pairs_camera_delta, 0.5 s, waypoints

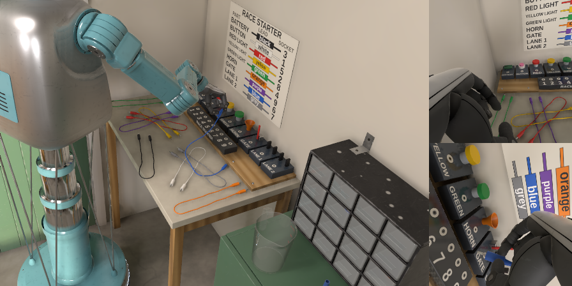R 24 -111 1638, 25 96 14, 82 -29 49, 0, tips 18 36 106, 19 58 108, 7 45 63. L -443 -347 1630, 34 90 29, -57 44 -70, 12, tips 17 -28 107, 17 -66 108, 6 -44 74. Base. Camera 994, 9 -81 -58

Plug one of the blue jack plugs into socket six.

R: position x=+2 y=-11 z=+32 rotation rx=-9.8 ry=-16.2 rz=-31.0 thumb thumb_x=+1 thumb_y=+9 thumb_z=-4 index index_x=+1 index_y=-9 index_z=-5 middle middle_x=+0 middle_y=+0 middle_z=+0 | L: position x=+0 y=+0 z=+0 grip=+1 thumb thumb_x=+0 thumb_y=+0 thumb_z=+0 index index_x=+0 index_y=-1 index_z=+1 middle middle_x=+0 middle_y=-1 middle_z=+0 | base forward=+0 left=+0 turn_left=+0.0
